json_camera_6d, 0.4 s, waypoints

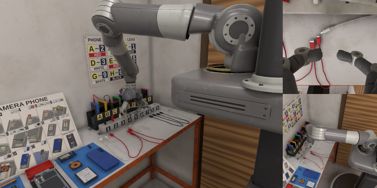R -51 129 1043, 5 96 27, 73 -22 65, 27, tips 0 -27 158, 30 125 157, 0 24 160, -30 125 157. Base. Camera 1267, -4 -96 -27
{"arm": {"position": [-0.051, 0.129, 1.043], "rotation": [-0.682, -0.165, 0.712, 0.730, -0.219, 0.648], "gripper": 0.027, "thumb": [0.000, -0.027, 0.158], "index": [0.030, 0.125, 0.157], "middle": [0.000, 0.024, 0.160], "ring": [-0.030, 0.125, 0.157]}, "base": [0.000, 0.000, 0.000]}

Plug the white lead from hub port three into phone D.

{"arm": {"position": [-0.065, 0.138, 1.057], "rotation": [-0.475, -0.217, 0.853, 0.879, -0.168, 0.446], "gripper": 0.028, "thumb": [0.000, -0.027, 0.158], "index": [0.030, 0.124, 0.158], "middle": [0.000, 0.024, 0.160], "ring": [-0.030, 0.124, 0.158]}, "base": [0.000, 0.000, 0.000]}
